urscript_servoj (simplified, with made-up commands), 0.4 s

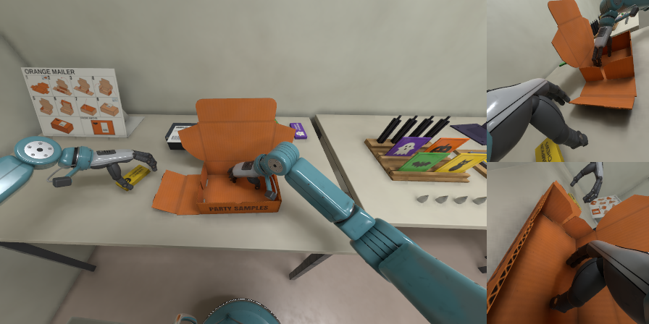R joints 53 11 -51 92 43 -71 -21, 525 31 17, 18 -4 -98, 30 95 2, 73, tips 12 2 124, 19 88 125, 4 91 125. L joints 17 67 -4 98 103 -59 -33, 481 368 78, 0 -29 -96, -79 59 -18, 75, tips 16 -2 124, 21 -89 125, 4 -94 125. Torso joints 228. Base. Head 5 47. Camera 179 6 501, 68 6 -73, 9 -100 0
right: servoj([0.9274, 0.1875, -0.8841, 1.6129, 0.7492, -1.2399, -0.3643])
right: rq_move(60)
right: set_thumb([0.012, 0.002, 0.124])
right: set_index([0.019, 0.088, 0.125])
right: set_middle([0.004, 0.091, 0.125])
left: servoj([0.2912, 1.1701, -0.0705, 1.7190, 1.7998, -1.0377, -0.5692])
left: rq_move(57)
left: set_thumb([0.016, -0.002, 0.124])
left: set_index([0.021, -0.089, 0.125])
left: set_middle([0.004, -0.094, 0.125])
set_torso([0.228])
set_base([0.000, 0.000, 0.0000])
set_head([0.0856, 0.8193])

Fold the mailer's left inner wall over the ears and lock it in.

right: servoj([0.9167, 0.1855, -0.8959, 1.5850, 0.7477, -1.2282, -0.3789])
right: set_thumb([0.015, 0.003, 0.124])
right: set_index([0.021, 0.090, 0.125])
left: servoj([0.1271, 1.1132, -0.0251, 1.7423, 1.7659, -0.8280, -0.3656])
left: rq_move(157)
left: set_thumb([0.015, -0.022, 0.124])
left: set_index([0.021, -0.069, 0.125])
left: set_middle([0.004, -0.074, 0.125])
set_base([0.000, 0.000, -0.0001])
